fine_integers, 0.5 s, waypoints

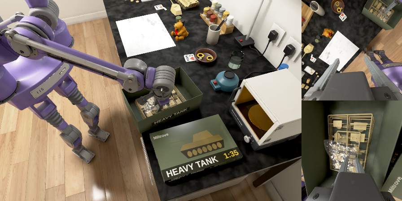R 588 103 797, -21 15 -97, 78 -57 -26, 22. L 327 427 1160, 0 0 -100, 0 -100 0, 80. Camera 834 -322 1501, -33 50 -80, 87 48 -5
58813,10285,79724,-25903,-13114,1798,2186,32748,42673,115985,-31401,0,-2,8000

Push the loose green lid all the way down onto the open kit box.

59804,9471,86374,-26096,-11613,1256,2186,32735,42677,115986,-31401,1,-2,8000
